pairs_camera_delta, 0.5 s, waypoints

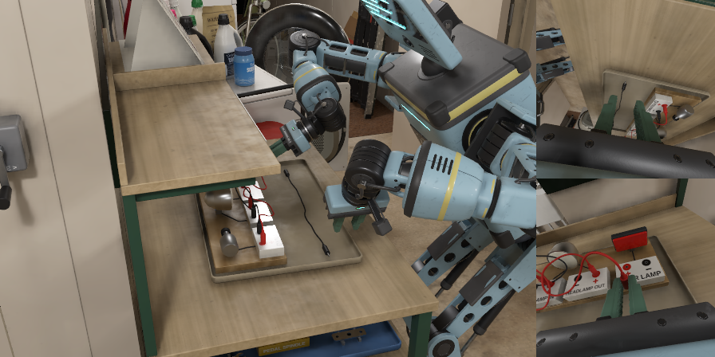R -9 -58 1673, -84 54 11, -18 -45 87, 10. L 156 91 1241, -8 54 84, -98 11 -17, 28. Base. Camera 814, -2 -89 -46

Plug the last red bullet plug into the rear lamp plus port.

R: position x=-49 y=+7 z=-5 rotation rx=+0.0 ry=+0.1 rz=+0.0 grip=-10 | base forward=+0 left=+0 turn_left=+0.0
